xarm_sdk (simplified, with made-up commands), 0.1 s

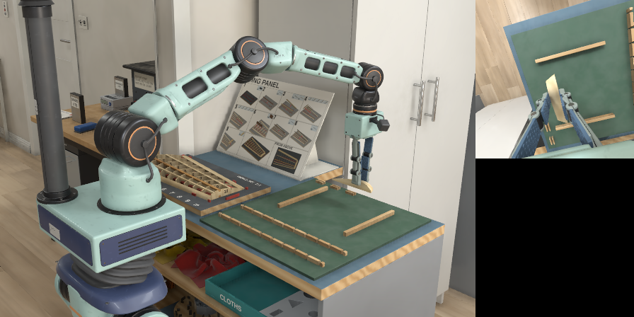R 694 -109 104, 0 0 -100, -100 -1 0, 23. Base. Camera -592 -1081 701, 62 72 -33, 76 -65 -1
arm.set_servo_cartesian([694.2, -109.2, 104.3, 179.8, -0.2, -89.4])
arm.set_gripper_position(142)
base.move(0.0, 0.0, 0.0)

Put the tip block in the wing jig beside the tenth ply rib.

arm.set_servo_cartesian([691.9, -106.4, 109.3, 180.0, 0.3, -90.9])
arm.set_gripper_position(12)
base.move(0.1, 0.0, 0.0)
